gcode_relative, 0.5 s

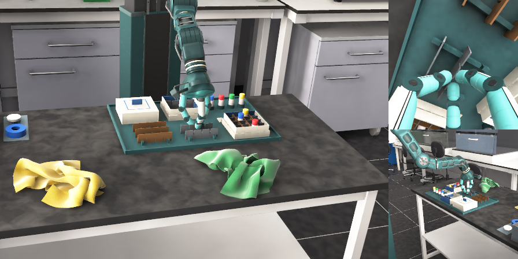R 539 -181 888, 1 5 -100, -97 24 0, 8, tips 0 -12 153, 11 6 153, -11 6 153. Base. Camera 1728 -956 1584, -75 48 -45, 51 86 7

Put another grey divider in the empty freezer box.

G91 G1 X0.0 Y0.5 Z-2.5 A0.0 B0.0 C0.0 S0.0
M100 (thumb) 0.0 6.9 -2.8
M100 (index) -7.4 -4.9 -3.5
M100 (middle) 8.0 -4.9 -3.9
